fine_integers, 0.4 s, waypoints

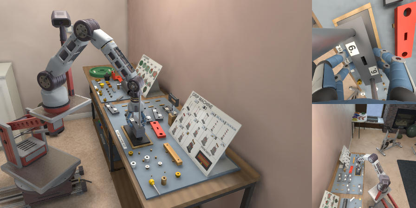R 832 100 101, 0 0 -100, 84 54 0, 50, tips 18 -39 146, 18 27 146, -18 39 146, -18 -26 146. Base. Camera 1455 -861 798, -41 80 -44, 88 47 4
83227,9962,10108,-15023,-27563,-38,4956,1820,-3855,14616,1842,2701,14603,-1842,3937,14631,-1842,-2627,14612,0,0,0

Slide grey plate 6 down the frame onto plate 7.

83165,9933,10124,-15014,-27545,-14,6361,1819,-4658,14630,1842,3737,14634,-1842,4665,14644,-1842,-3637,14641,-4,-5,1
